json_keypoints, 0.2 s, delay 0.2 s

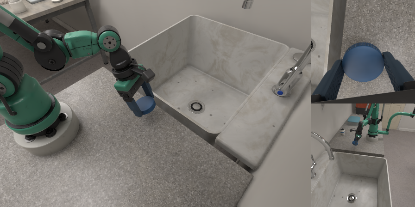R 207 -157 933, 12 -28 -95, -95 -31 -3, 54. Camera 35 -388 1274, 43 47 -77, 70 -72 -4
{"arm": {"points": [193.1, -123.3, 1047.1, 242.4, -145.2, 933.8, 172.2, -168.0, 931.7]}}

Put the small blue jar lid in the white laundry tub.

{"arm": {"points": [228.0, -111.1, 1042.8, 293.1, -139.5, 939.8, 232.9, -177.0, 936.5]}}
